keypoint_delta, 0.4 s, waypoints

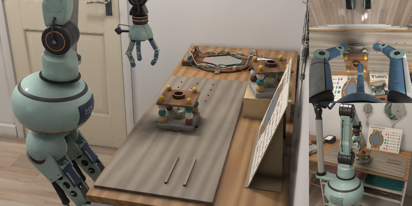R -68 613 1724, 0 100 0, 72 0 69, 69, tips 0 -43 147, 37 21 147, -37 21 147. Base. Camera 1640, -1 42 91, 100 3 0

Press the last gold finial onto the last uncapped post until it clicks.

done
